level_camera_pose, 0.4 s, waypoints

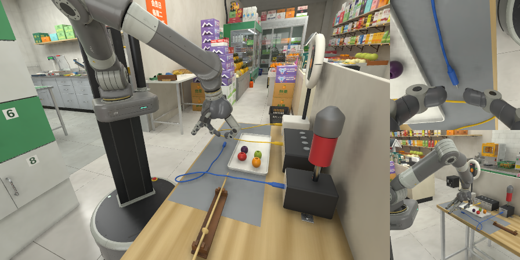R 94 313 666, 20 96 18, -78 4 63, 20, tips 0 -23 158, 30 125 157, 0 21 160, -30 125 157. Camera 1159, -2 39 92, 100 6 0
R523578416520596518422504563020t500500500i500500500m500500500r500500500

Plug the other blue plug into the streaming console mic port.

R523587416519597518422504563020r500501500
